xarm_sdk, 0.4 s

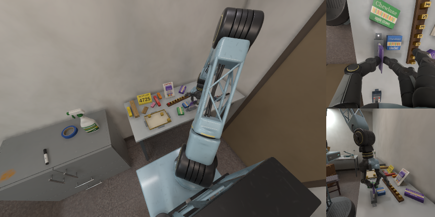R 527 -412 107, 11 -1 -99, 99 -4 11, 1, tips 0 -11 175, 30 94 176, 0 14 180, -30 95 176. Camera 9 169 888, 57 -29 -77, -45 -89 0
arm.set_servo_cartesian([527.0, -412.4, 106.5, 173.6, 0.4, 87.8])
arm.set_gripper_position(8)
arm.move_thumb(0.0, -11.1, 174.5)
arm.move_index(30.3, 94.0, 176.0)
arm.move_middle(0.0, 13.7, 179.9)
arm.move_ring(-30.3, 94.9, 176.0)

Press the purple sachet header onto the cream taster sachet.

arm.set_servo_cartesian([526.1, -412.0, 100.6, 173.6, 0.4, 87.8])
arm.set_gripper_position(1)
arm.move_thumb(0.0, -0.2, 169.6)
arm.move_index(30.3, 94.1, 175.9)
arm.move_middle(0.0, -7.4, 170.5)
arm.move_ring(-30.3, 94.8, 176.1)
